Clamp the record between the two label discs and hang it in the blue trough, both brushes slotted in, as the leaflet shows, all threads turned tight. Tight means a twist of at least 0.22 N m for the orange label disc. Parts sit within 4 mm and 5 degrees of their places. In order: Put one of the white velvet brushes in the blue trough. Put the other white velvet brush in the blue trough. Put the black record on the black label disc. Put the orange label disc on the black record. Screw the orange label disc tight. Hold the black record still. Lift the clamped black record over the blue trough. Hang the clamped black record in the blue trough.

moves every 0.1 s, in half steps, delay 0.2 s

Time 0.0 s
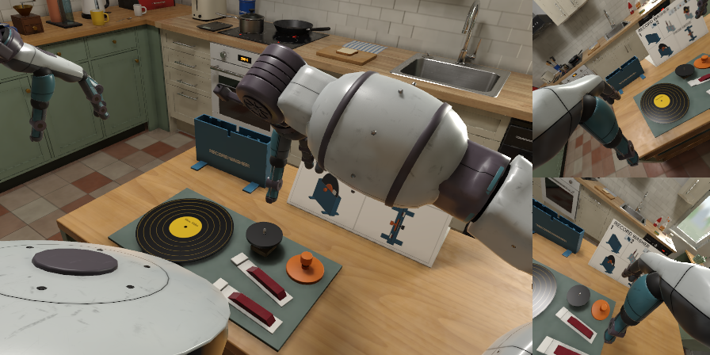C534 R519605406500600501561499579119t521486652i530630654m506630655e590574311 L404594434500600500439500421119t521514652i530370654m506370654e314621385

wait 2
R500502500
Re500496500 L500502500e496494493
Le493490490
Re501490498 Le490486486
Re502492499 Le489486484
Re501488498 Le489484482
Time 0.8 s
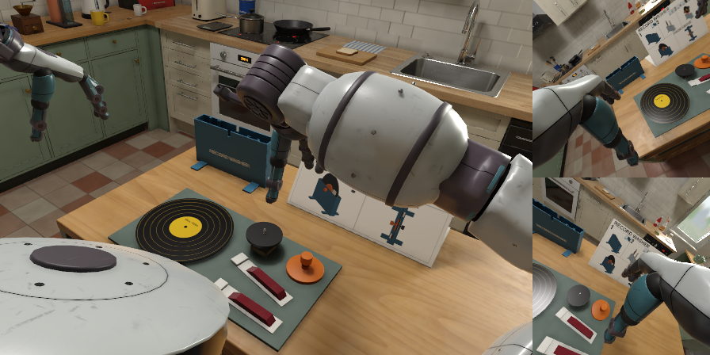C534 R519605406500600501561499580119t521486652i530630654m506630655e590573311 L404594434500600500439500421119t521514652i530370654m506370654e312619383

Re501486498 Le486480481
R500502500e501484498 Le486478479
Re503482497 Le485476475
Re503482497 Le484474473
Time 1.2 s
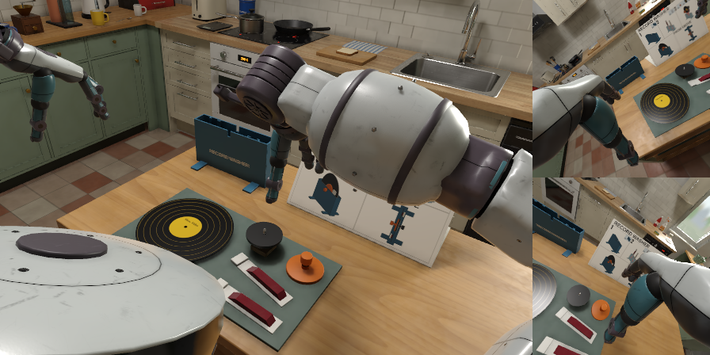C534 R519605406500600501561499579119t521486652i530630654m506630655e590570310 L404594434500600500439500421119t521514652i530370654m506370654e310615379

R500502500e503480497 L500502500e484472473
Re503480497 Le484470473
Re503476497 Le483468471
Re503476497 Le483466471
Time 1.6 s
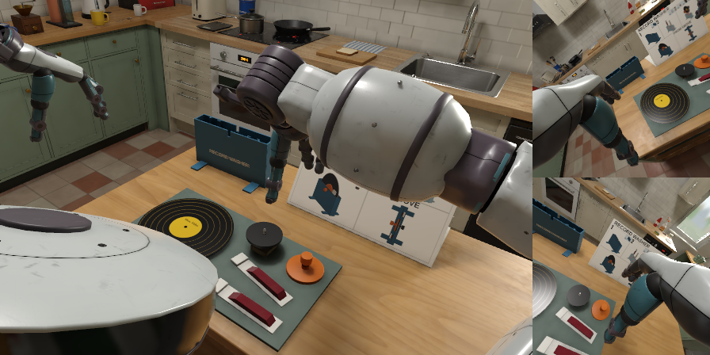C534 R519605406500600501561499580119t521486652i530630654m506630655e591566310 L404594434500600500439500421119t521514652i530370654m506370654e307609374

Re503474497 Le483464471
Re503474497 Le483464471
Re501474498 Le483464471
R500502500e501474496 Le484462473
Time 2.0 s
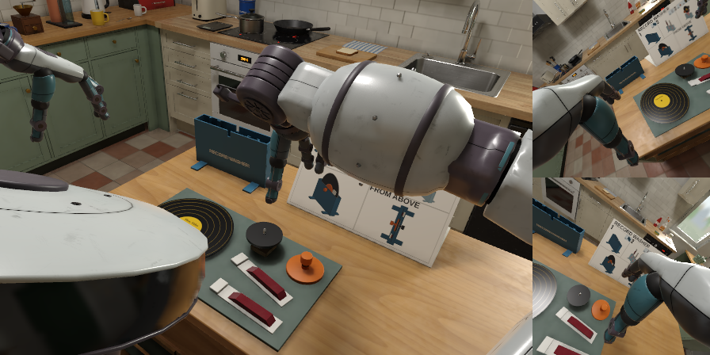C534 R519605406500600501561499580119t521486652i530630654m506630655e591561309 L404595434500600500439500421119t521514652i530370654m506370654e304602369

Re501478498 Le487468477
R499502498e501476498 Le488468479
Re499470496 L500500500e487462477
Re499472496 Le487462477
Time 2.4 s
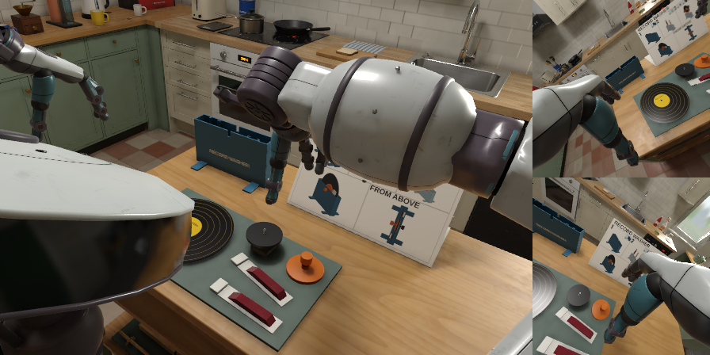C534 R519605406500600501561499579119t521486652i530630654m506630655e591555309 L404595434500600500439500421119t521514652i530370654m506370654e301595364

Re499474496 Le488462479
Re496470495 L500498500e488458481
Re496470495 Le488460481
Re496468493 Le489458482
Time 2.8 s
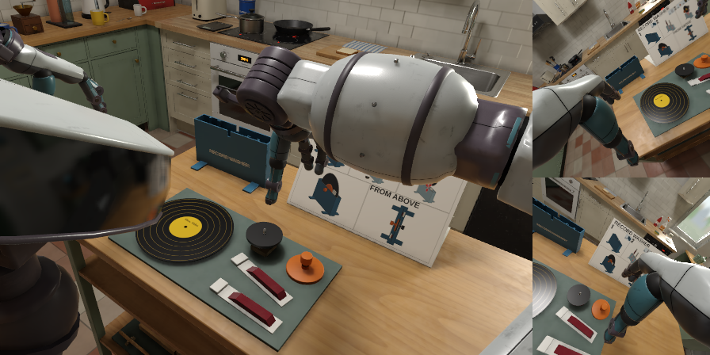C534 R519605406500600501561499579119t521486652i530630654m506630655e590549308 L404595434500600500439500420119t521514652i530370654m506370654e298586360

R500498500e493464492 Le488454481
Re491466492 L499500498e489456482
Re491468492 Le490460486
R500498500e491470490 Le491466490
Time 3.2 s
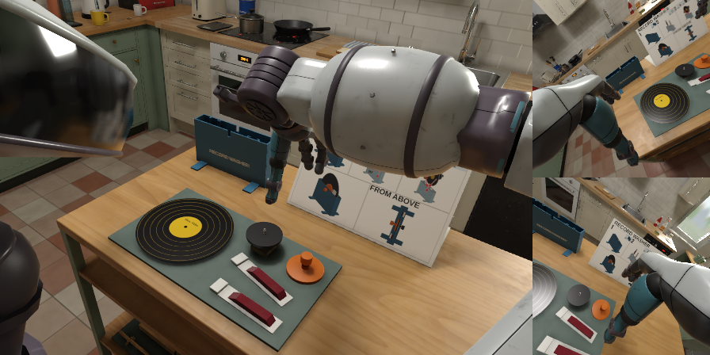C534 R519605406500600500561500579119t521486652i530630654m506630655e589543307 L404595434500600500439500420119t521514652i530370654m506370654e296577356

Re491476492 L500500500e493470492
R500498500e491478492 Le494474493
Re494484493
R500492500 L500494500
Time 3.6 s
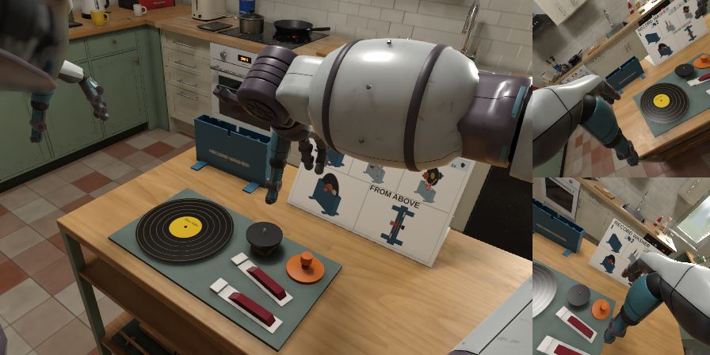C534 R519605406500600501561499579119t521486652i530630654m506630655e587537305 L404595434500600500439500420119t521514652i530370654m506370654e295571355

Re494488495 L499498498e497486497
R500496500 Le497488497
L500492500
hold
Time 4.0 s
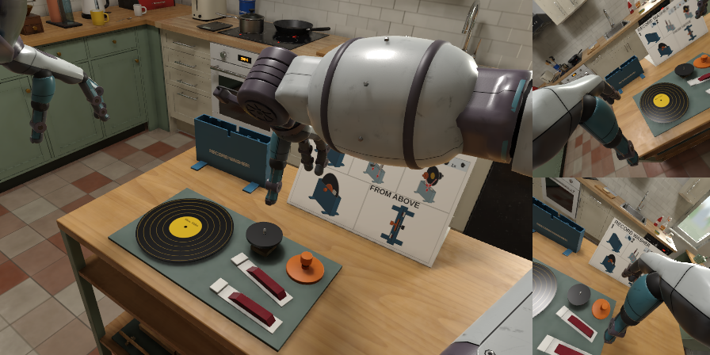C534 R519606406500600500561500579119t521486652i530630654m506630655e586534304 L404595434500600500439500420119t521514652i530370654m506370654e294568354

hold
hold
hold
R499498498
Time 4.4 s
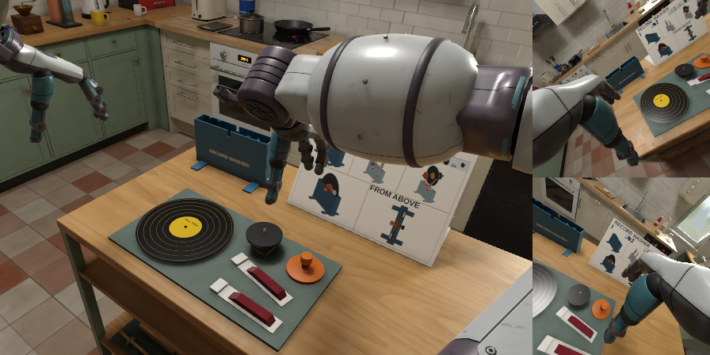C534 R519605406500600501561499579119t521486652i530630654m506630655e586534304 L404594434500600500439500420119t521514652i530370654m506370654e294568354

B499500500
B490500500
B477500500
B467500500
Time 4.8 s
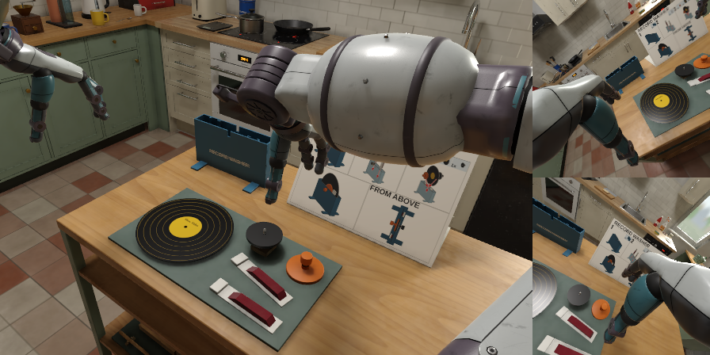C534 R519605406500600500561500580119t521486652i530630654m506630655e585534303 L404595434500600500439500420119t521514652i530370654m506370654e293568353

B468500500
B480500500
hold
hold
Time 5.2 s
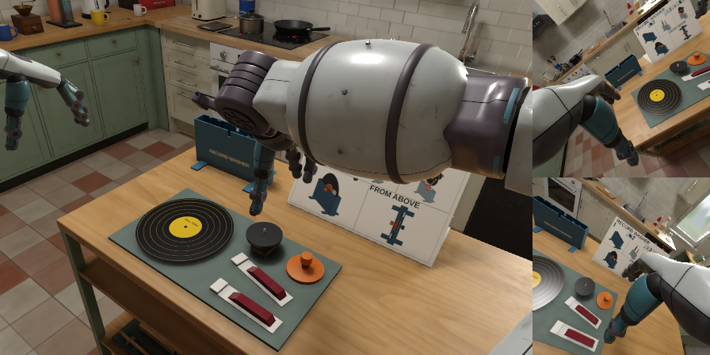C534 R510603394501600502561498580119t521486652i530630654m506630655e578534294 L394593421501600501439501420119t521514652i530370654m506370654e286568343

hold
hold
hold
hold
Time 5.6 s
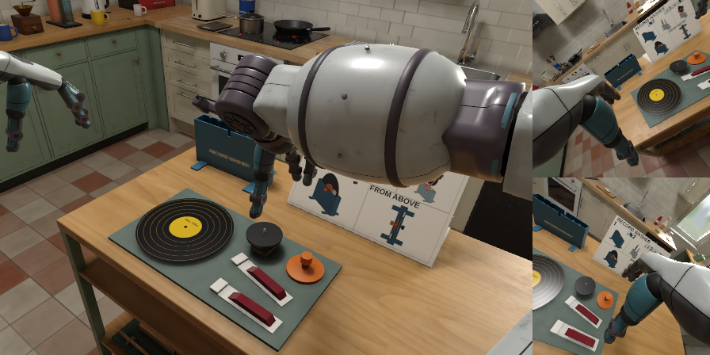C534 R513606398500600500561500579119t521486652i530630654m506630655e579535294 L398595426500600500439500421119t521514652i530370654m506370654e287568344

hold
hold
hold
hold
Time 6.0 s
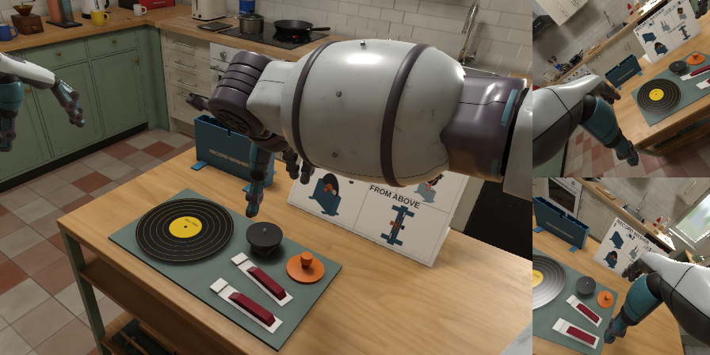C534 R511605395500600501561499579119t521486652i530630654m506630655e578534294 L396594423500600501439501420119t521514652i530370654m506370654e286568344

R499498498
L496498495
hold
L501502502
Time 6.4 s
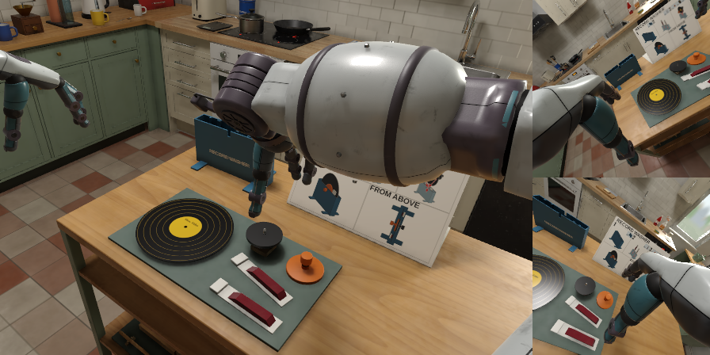C534 R512605396500600501561499579119t521486652i530630654m506630655e578534294 L396594424500600500439500420119t521514652i530370654m506370654e286568344

hold
L501502504499498498500
L499502502
Le500512500
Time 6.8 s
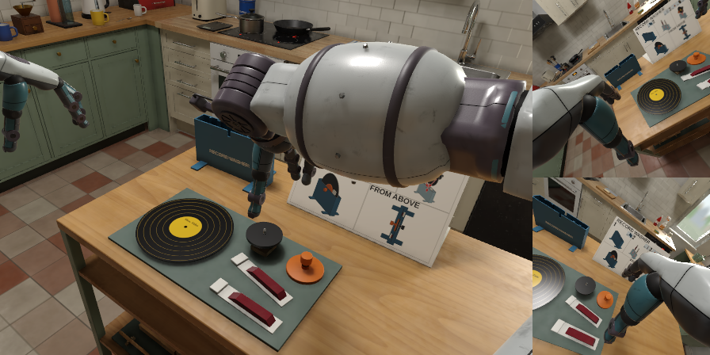C534 R512605396500600501561499579119t521486652i530630654m506630655e578534294 L397595424500600500440500420119t521514652i530370654m506370654e286568344

L498502501499498498500
L499502504
L499506504498498499500e503510503
L501504504e501514502
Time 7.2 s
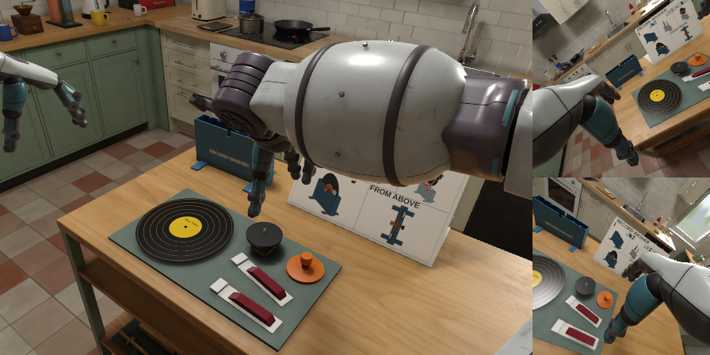C534 R512605396500600501561499579119t521486652i530630654m506630655e578534294 L396595425502600500441501419119t521514652i530370654m506370654e286570344

L501504504498498499500e504512505
L499502504499498496500e502512501
L499506504497498497500e503514503
L500504506499498496500e502514501
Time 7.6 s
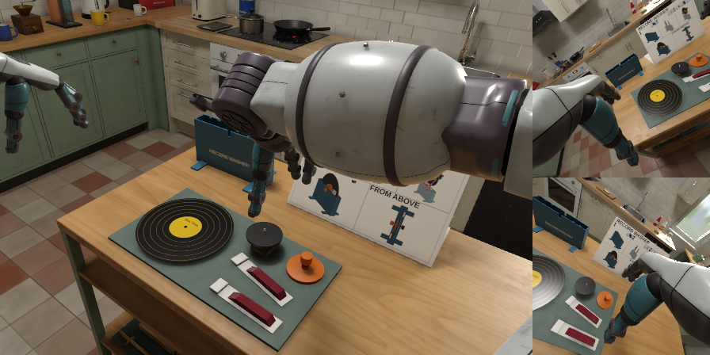C534 R512605396500600501561500579119t521486652i530630654m506630655e578535294 L396596425503600498442500419119t521514652i530370654m506370654e287572344

L500508506498498499500e504518507
L502506506499496496500e502520501
L502504508499496496500e501514504
L502510506497498497500e505514503
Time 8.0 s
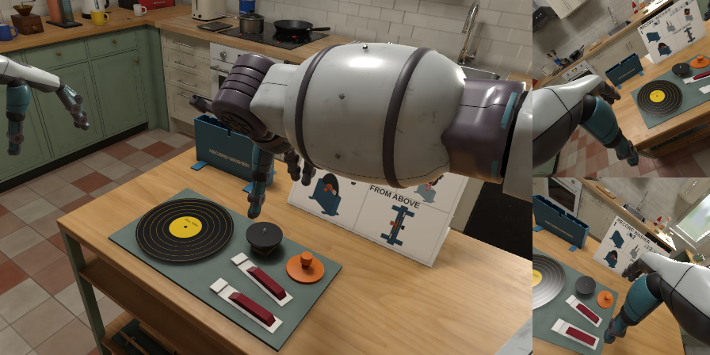C534 R512605396500600501561499579119t521486652i530630654m506630655e578534294 L397597427506600497443501418119t521514652i530370654m506370654e288576345

L504506507497498497500e506520507
L506506507497498497500e504520505
L504508507497498497500e506520507
L504508507497498497500e506520507
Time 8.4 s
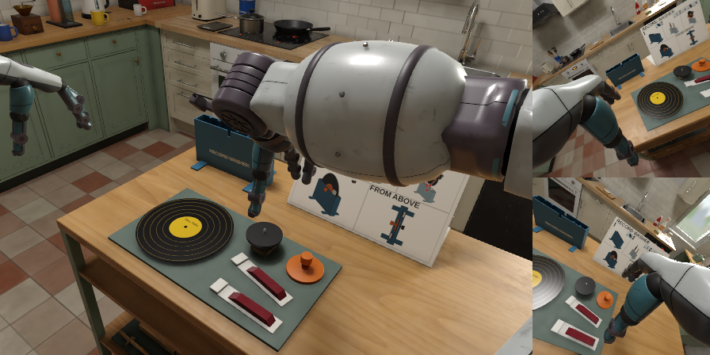C534 R512605396500600501561499579119t521486652i530630654m506630655e578534294 L397599428508600495445501417119t521514652i530370654m506370654e289579346

L507506508499496496500e509522508
L509508508497496497500e507520508
L509506508496498495500e512520511
L510510507496498495500e512520511
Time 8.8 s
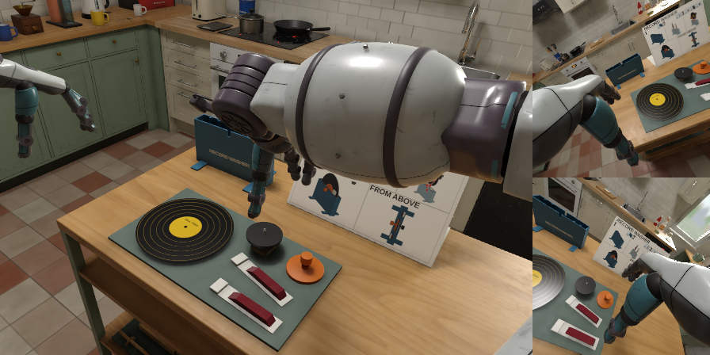C534 R512605396500600501561499579119t521486652i530630654m506630655e578534294 L399600429511599493447500415119t521514652i530370654m506370654e290583348

L511508509e512522511
L513510509497498497500e512522513
L515508510496498495500e512522513
L515508510496498495500e512520513
